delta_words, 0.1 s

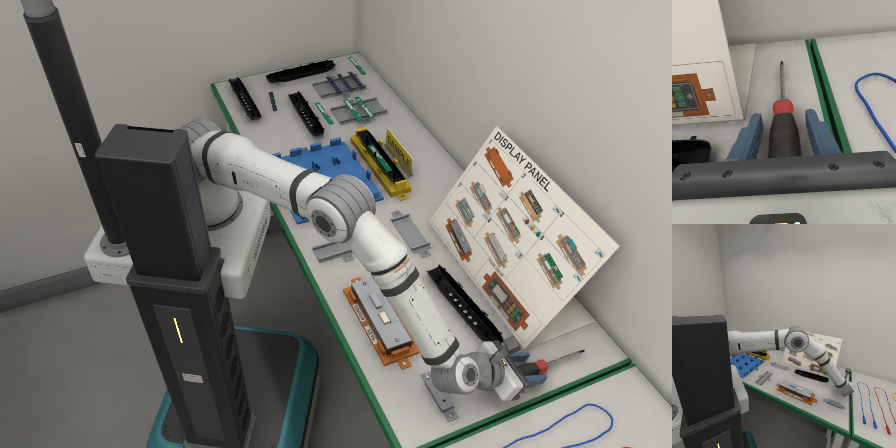R 401 1102 691, 81 47 35, 39 0 -92, 47. Base. Camera 1127, 0 70 71, 100 0 0

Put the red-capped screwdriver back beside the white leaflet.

R left 2 up 27 away 2 open 3 B500500500
